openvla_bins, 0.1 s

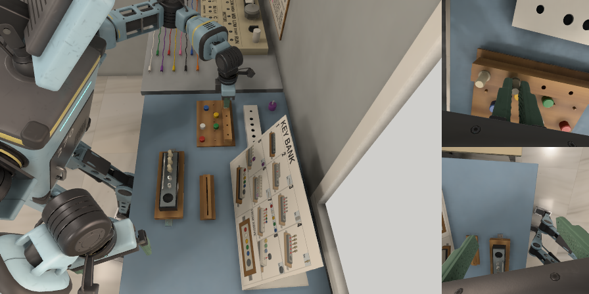R -206 223 586, -2 57 82, -94 26 -20, 110. L 22 -172 1144, -3 56 83, 5 83 -56, 11. Base. Camera 920, 2 -56 -83

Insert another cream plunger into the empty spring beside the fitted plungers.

128 128 128 128 128 128 255 128 124 123 128 128 128 0 128 128 128
